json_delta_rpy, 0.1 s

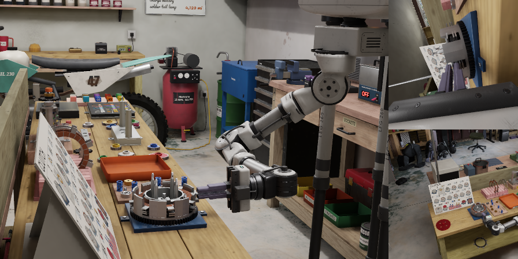R 733 132 59, 98 -20 -6, -5 2 -100, 5. Base. Camera 1329 1306 511, -43 -88 -22, -90 43 2

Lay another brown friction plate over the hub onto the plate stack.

{"arm": {"position": {"x": -7.0, "y": 0.4, "z": 6.0}, "grip": 0.07}}
